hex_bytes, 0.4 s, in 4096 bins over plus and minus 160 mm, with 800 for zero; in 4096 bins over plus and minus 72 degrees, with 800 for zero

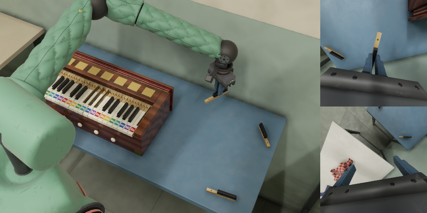R 556 806 615, -1 100 0, -40 0 92, 110. L 248 1082 1010, 1 100 0, -55 0 83, 9. Camera 1243, 1 76 65, 100 -1 0

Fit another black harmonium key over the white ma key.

8007F6802800800800000D33AED6617FA800BDEFFC
